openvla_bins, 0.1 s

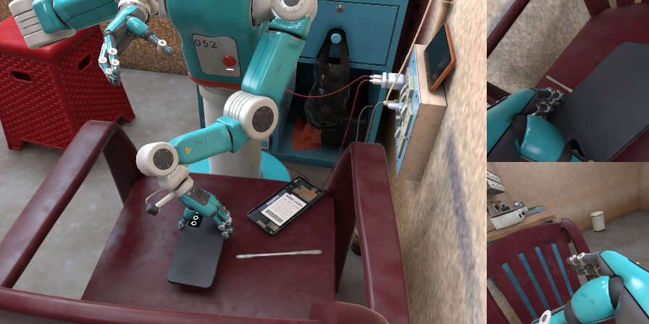R -128 -128 565, 59 75 -30, -78 45 -43, 63, tips 10 -8 81, 14 69 82, 3 70 83, -8 70 80, -19 69 68. L -70 128 816, 1 83 56, -98 -11 18, 63, tips 10 14 78, 14 -73 80, 3 -73 81, -8 -72 79, -18 -67 68. Camera 1110, -1 -74 -68

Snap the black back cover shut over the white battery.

128 128 128 128 128 128 255 128 128 128 128 128 128 128 128 128 128 128 128 128 128 128 142 121 133 128 136 134 248 128 128 128 128 128 128 128 128 128 128 128 128 128 128 128
